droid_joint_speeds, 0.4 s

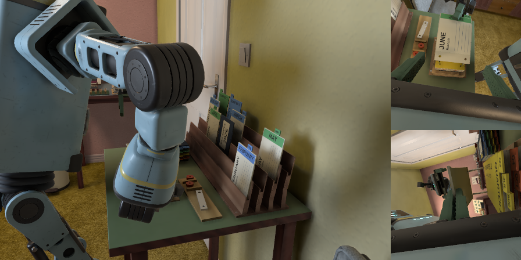R joints 55 92 -127 120 42 75 -104, 175 -312 150, 65 75 13, 6 13 -99, 3. L joints 88 13 -85 112 -84 54 -29, 256 -144 225, -38 -64 -67, -86 51 0, 110. Torso joints 487. Base. Camera -246 -952 470, 64 70 -31, 74 -67 2

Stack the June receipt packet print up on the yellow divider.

[-0.02, -0.11, -0.01, -0.05, 0.06, 0.02, -0.07, 1.00, 0.00, 0.00, 0.00, 0.00, 0.00, 0.00, 0.00, 0.00, 0.000, 0.000, 0.000, 0.000]
